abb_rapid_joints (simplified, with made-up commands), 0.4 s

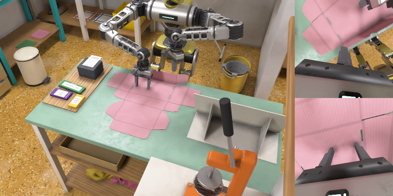R joints 83 21 -97 97 74 -79 77, 447 -36 16, 15 1 -99, 2 -100 0, 65. L joints 110 41 -106 126 94 -78 39, 355 126 121, 11 0 -99, -70 -71 -8, 0. Torso joints 390. Base. Camera 1539 475 1062, -66 -29 -69, -38 92 -2
T_ROB_R: MoveAbsJ [83.3,20.7,-97.1,96.5,74.3,-79.2,76.8], v10, fine, tool0;
T_ROB_R: g_MoveTo 65.0;
T_ROB_L: MoveAbsJ [109.9,41.0,-106.3,126.3,93.9,-78.4,38.7], v10, fine, tool0;
T_ROB_L: g_MoveTo 0.0;
Set_torso [390.1];
Set_base [0.0,0.0,0.0];

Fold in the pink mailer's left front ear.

T_ROB_R: MoveAbsJ [82.3,20.8,-97.8,96.0,73.6,-78.2,76.2], v20, fine, tool0;
T_ROB_R: g_MoveTo 65.2;
T_ROB_L: MoveAbsJ [105.4,51.7,-109.3,132.4,97.1,-72.7,59.0], v200, fine, tool0;
T_ROB_L: g_MoveTo 0.3;
Set_base [-0.1,0.1,0.0];
